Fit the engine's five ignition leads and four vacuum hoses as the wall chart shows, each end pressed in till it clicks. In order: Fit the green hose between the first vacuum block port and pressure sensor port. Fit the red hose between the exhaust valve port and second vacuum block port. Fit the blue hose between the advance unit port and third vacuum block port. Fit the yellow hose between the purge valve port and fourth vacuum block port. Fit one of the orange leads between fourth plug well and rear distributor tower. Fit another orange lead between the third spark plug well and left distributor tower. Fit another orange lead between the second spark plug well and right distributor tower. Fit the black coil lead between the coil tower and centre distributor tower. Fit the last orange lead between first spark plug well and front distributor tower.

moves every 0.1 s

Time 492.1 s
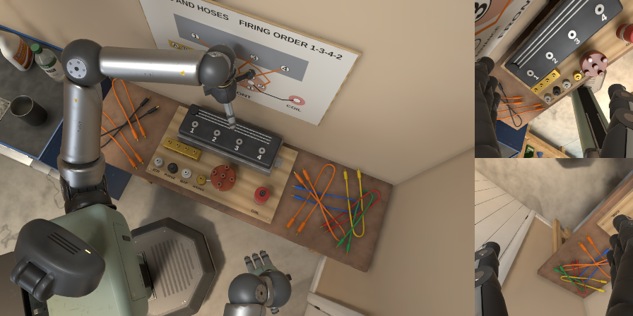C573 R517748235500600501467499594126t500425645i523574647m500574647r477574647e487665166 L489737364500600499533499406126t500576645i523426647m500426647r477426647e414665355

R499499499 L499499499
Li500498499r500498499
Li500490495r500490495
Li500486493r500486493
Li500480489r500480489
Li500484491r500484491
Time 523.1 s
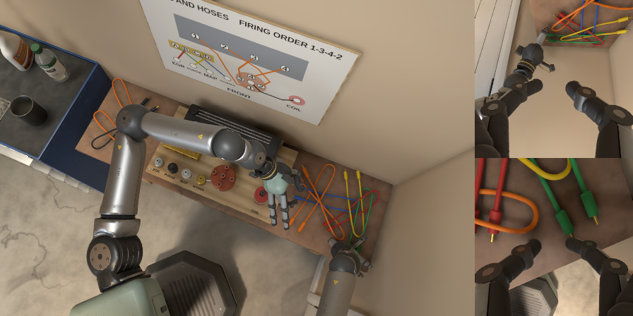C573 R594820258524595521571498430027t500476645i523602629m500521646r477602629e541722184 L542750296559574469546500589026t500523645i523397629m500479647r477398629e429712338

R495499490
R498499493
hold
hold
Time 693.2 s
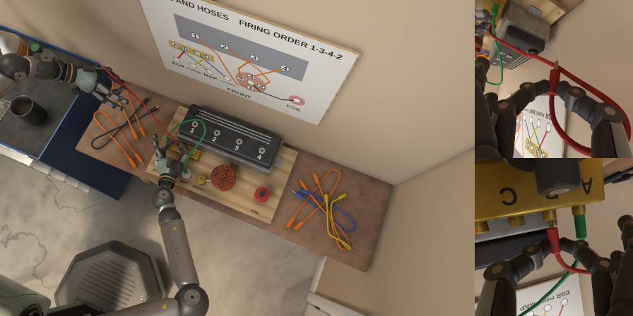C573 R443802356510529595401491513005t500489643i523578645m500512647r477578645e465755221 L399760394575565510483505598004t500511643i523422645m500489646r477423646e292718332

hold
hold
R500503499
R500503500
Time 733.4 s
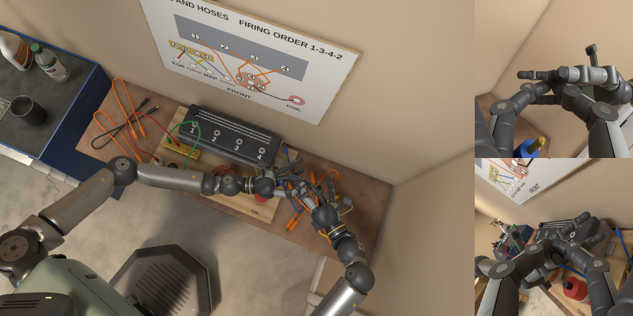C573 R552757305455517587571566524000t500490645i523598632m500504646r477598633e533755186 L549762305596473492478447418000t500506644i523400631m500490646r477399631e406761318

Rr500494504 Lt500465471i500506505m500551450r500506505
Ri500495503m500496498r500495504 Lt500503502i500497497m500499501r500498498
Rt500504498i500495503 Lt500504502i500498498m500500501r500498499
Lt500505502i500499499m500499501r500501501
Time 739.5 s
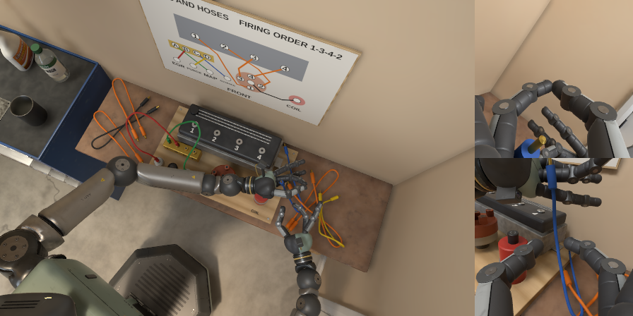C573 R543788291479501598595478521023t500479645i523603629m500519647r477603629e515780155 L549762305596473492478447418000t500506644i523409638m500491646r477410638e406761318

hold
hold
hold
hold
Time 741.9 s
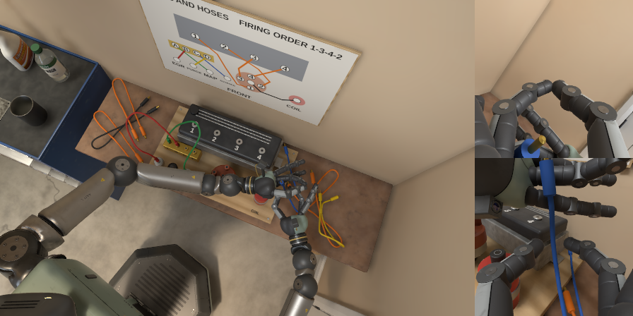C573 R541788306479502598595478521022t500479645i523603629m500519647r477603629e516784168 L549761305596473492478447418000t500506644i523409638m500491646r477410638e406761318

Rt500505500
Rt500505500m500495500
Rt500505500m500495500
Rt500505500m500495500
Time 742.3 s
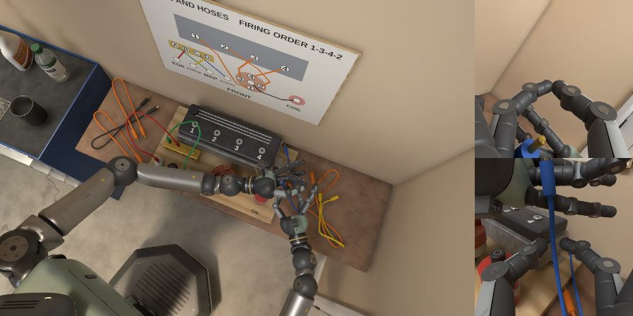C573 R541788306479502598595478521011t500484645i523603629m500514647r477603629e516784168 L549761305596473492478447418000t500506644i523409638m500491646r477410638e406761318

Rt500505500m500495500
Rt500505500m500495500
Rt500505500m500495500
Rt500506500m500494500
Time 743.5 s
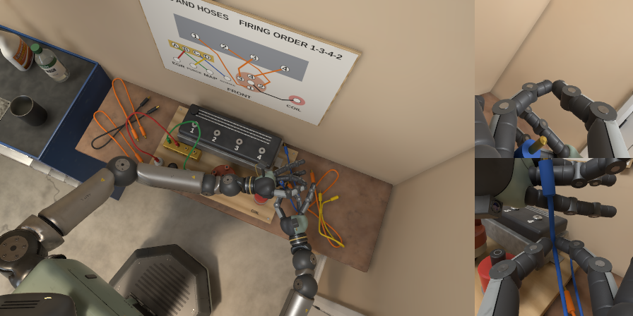C573 R541788306479502598595478521001t500489646i523596635m500508648r477596634e516784168 L549761305596473492478447418000t500506644i523409638m500491646r477410638e406761318

Ri500493505r500493505
Rt500527485m500462475r500493505
Rt500529483m500460473r500495504 Lt500503500i500497498m500500499r500497498
Ri500496502r500495503 Lt500510500i500492494m500493500r500492495
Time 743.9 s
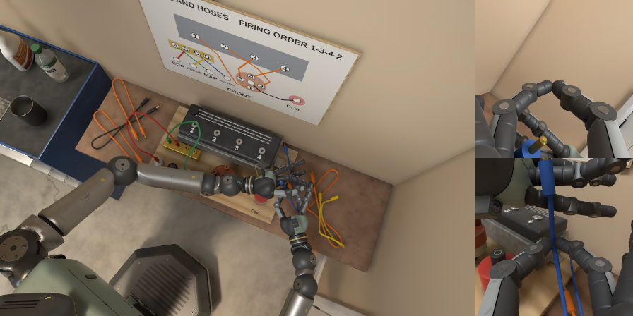C573 R541788306479502598595478521001t500489646i523589640m500508648r477590640e516784168 L549761305596473492478447418000t500507644i523409638m500491646r477409638e406761318

Ri500496502r500498501 Lt500515501i500489492m500488501r500488492
Ri500496502m500460472r500500499 Lt500514501i500491493
Ri500495503
Ri500495502 Lt500505500i500498498r500498498
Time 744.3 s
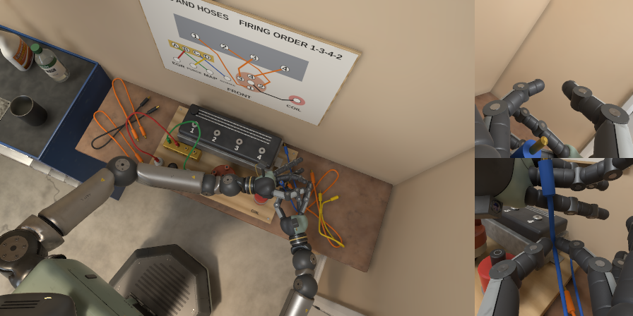C573 R541788306479502598595478521001t500489646i523584642m500508648r477583644e516784168 L549761305596473492478447418022t500520645i523398630m500481647r477399631e406761318

Ri500496502
Lr500498498
Ri500497501 Li500498498
L498497500i500496497r500497497
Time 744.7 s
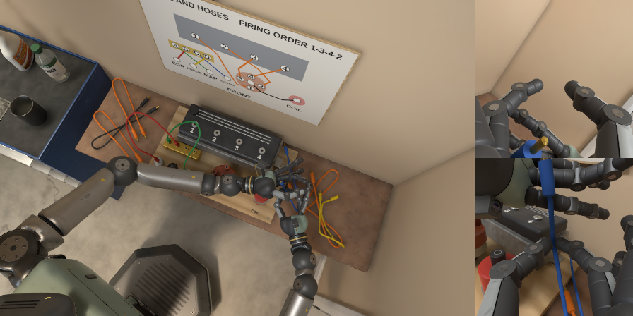C573 R541788306479502598595478521001t500489646i523580644m500508648r477583644e516784168 L549761305596473492478447418025t500522645i523400632m500480647r477400631e406761318

L494487500
L487477501i500498498r500498498e493481514
L473479502r500497497e483480521
L462488505501501500500e470485524
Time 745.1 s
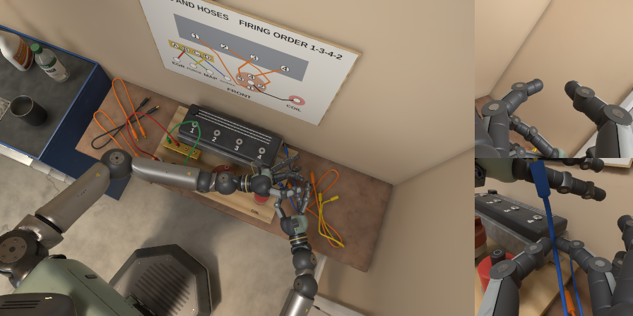C573 R541788306479502598595478521001t500489646i523578645m500508648r477583644e516784168 L544755305596473492478447418025t500522645i523397629m500480647r477400631e401755324

L458493512508507500500
R499498500500500502500 L463494520516512499500
R500492498501496513500 L481496524518513498500
R502485496502491525500 L501499522515511498500
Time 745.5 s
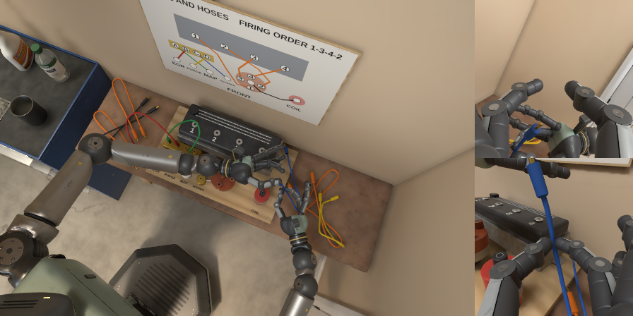C573 R540787305477499597596486523001t500489646i523578645m500508648r477583644e516784169 L529753313593475475467462414025t500522645i523397629m500480647r477400631e389747332

R503482495502487533500 L514503508509507499500
R502481495501485536500 L518507494
R501479494500483536500 L511505492
R500478494499482534500 L502500496
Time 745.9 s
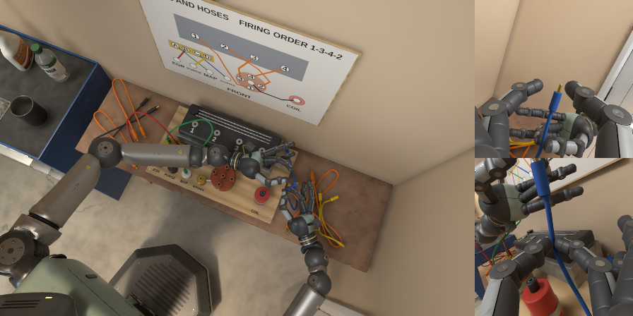C573 R542779303461481590584534543001t500489646i523578645m500508648r477583644e517784178 L536755313591477467461469413025t500522645i523397629m500480647r477400631e396748329

R499486497499488521500 L497498500
hold
R498498500
hold
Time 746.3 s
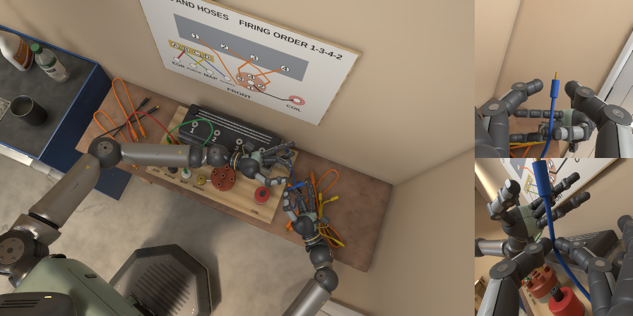C573 R542775302456474586571549551001t500489646i523578645m500508648r477583644e519783183 L536755313592476467461469413025t500522645i523397629m500480647r477400631e396748329

hold
hold
hold
R498499500
hold
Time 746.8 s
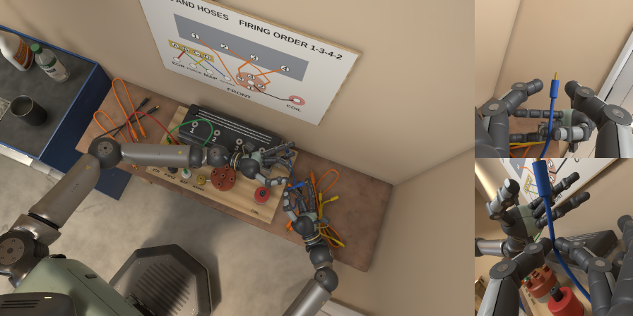C573 R542775302456474586571549551001t500489646i523578645m500508648r477583644e519783183 L536755313592476467461469413025t500522645i523397629m500480647r477400631e396748329

hold
hold
hold
hold
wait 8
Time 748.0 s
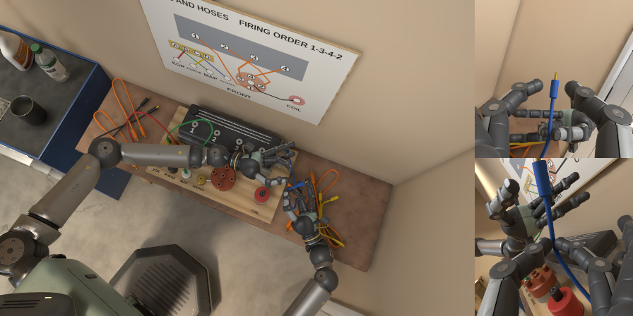C573 R542775302456474586571549551001t500489646i523578645m500508648r477583644e519783183 L536755313592476467461469413025t500522645i523397629m500480647r477400631e396748329

L505505494501500498500
L512510488503501497500e523512484
L515512486503502497500e528510480
L515509488503501497500
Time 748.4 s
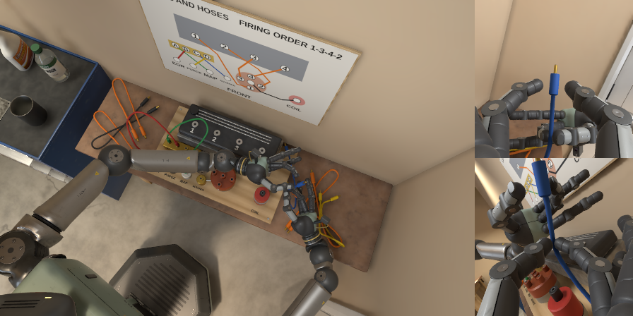C573 R542775302456474586571549551001t500489646i523578645m500508648r477583644e519783183 L542760309590474465458474413025t500522645i523397629m500480647r477400631e403751324

L512506490
L509504493
L504502496
hold
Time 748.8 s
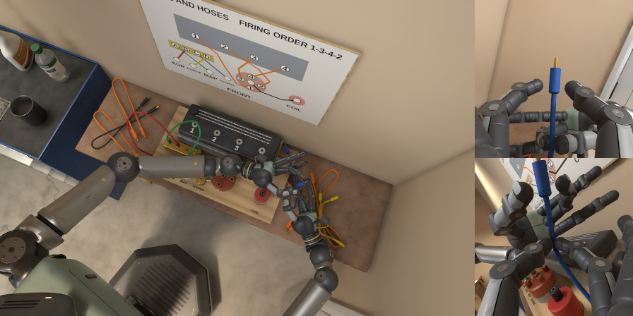C573 R542775302456474586571549551001t500489646i523578645m500508648r477583644e519783183 L546762306590474465458475413025t500522645i523397629m500480647r477400631e409754319

hold
hold
L497498500t500496500m500504500r500498498
L497497500t500495500m500506500
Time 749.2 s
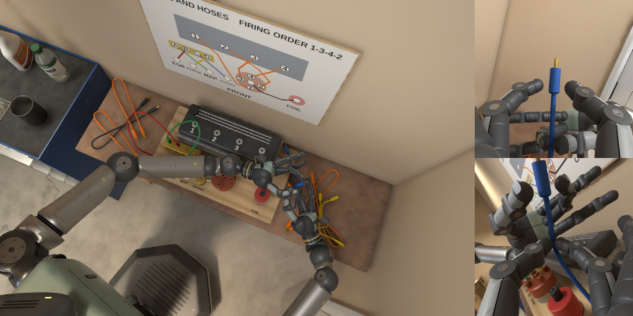C573 R542775302456474586571549551001t500489646i523578645m500508648r477583644e519783183 L545761306590474465458475413023t500521645i523397629m500481647r477400632e409754319

Lt500495500
Lt500495500m500506500
Lt500495500m500506500r500497497
Lt500495500m500506500
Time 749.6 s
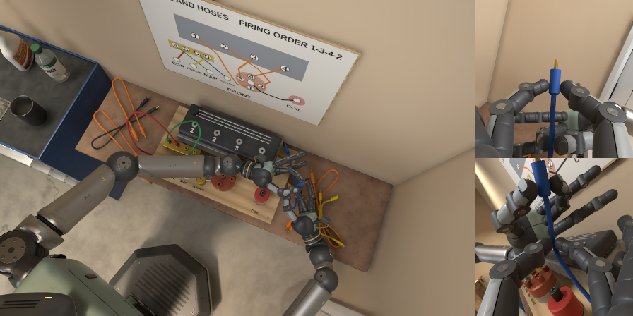C573 R542775302456474586571549551001t500489646i523578645m500508648r477583644e519783183 L545761306590474465458475413011t500516645i523397629m500487647r477401632e408753319

Lt500495500m500506500
Lt500484493i500503502m500525487r500498498
Lt500470481i500506505m500544466r500501501
Lt500460469i500506505m500553445r500504503
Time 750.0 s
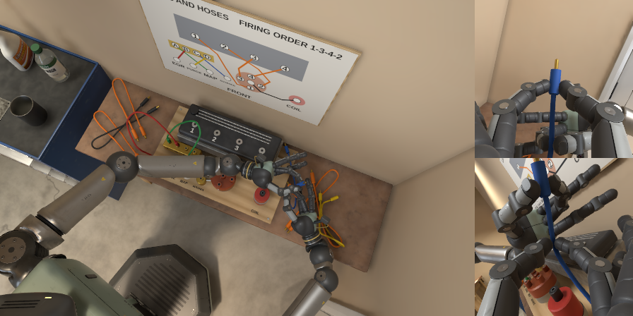C573 R542775302456474586571549551001t500489646i523578645m500508648r477583644e519783183 L545761306590474465458475413006t500513644i523401632m500490647r477402634e408754319

Li500506505m500552447r500506504
Lt500461471i500506505m500554446r500506505
Lt500462472i500507505r500507504
Rm500461473r500505497 Lt500463473i500507504r500507504
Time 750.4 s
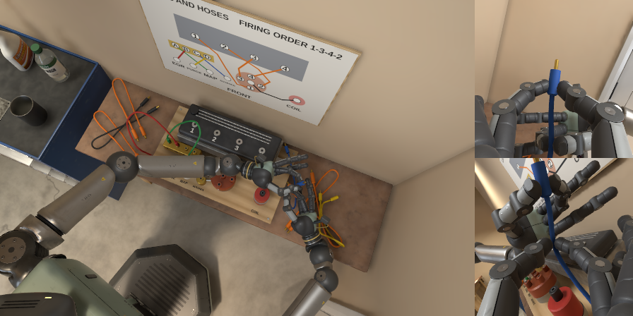C573 R542775302456475586571549551001t500489646i523578645m500508648r477583643e519783183 L545761306590474465458475413005t500511643i523408638m500489647r477410639e408753319

Rt500520489i500506497m500471482 Li500507504r500507504
Rt500502496i500514492m500494494r500510493 Li500507504r500507504
Rt500489498i500519489m500510498r500514490 Li500507504r500507504
Rt500487499m500513499 Li500507504r500506503
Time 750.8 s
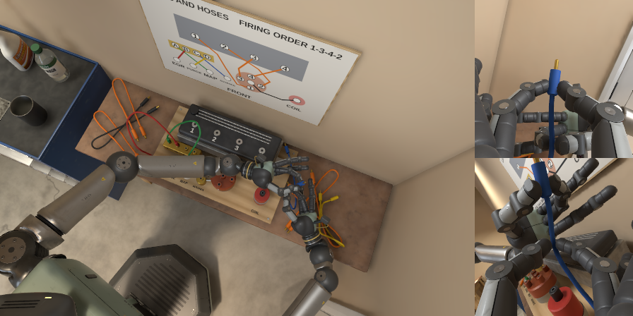C573 R542775302456474586571549551008t500486644i523592637m500512646r477592638e519783183 L545761306590474465458475413005t500511643i523416642m500489647r477418643e408753319

Rt500486500i500511492m500514500r500510492 Li500506503
Rt500492500i500508493m500511500r500504497
Rt500497500i500506495m500507500r500504497 Li500503501r500502501
R499500498
